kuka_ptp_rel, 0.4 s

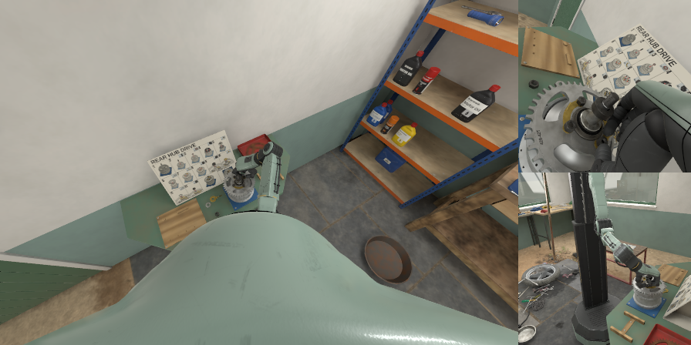R joints 10 22 72 42 -92 -87, 607 49 143, 2 8 -100, 19 98 8, 5, tips 22 39 129, 24 74 130, 8 53 89, -13 49 79. Torso joints 827. Base. Head -3 58. Camera 97 -4 992, 53 -3 -85, -5 -100 0

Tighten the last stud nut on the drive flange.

PTP_REL {A1 0.07, A2 -0.56, A3 0.87, A4 -0.02, A5 0.62, A6 0.97}
GRIP(0.0)
SET_thumb({thumb_x -0.1, thumb_y 4.9, thumb_z 0.0})
SET_index({index_x 0.8, index_y -7.2, index_z -0.5})
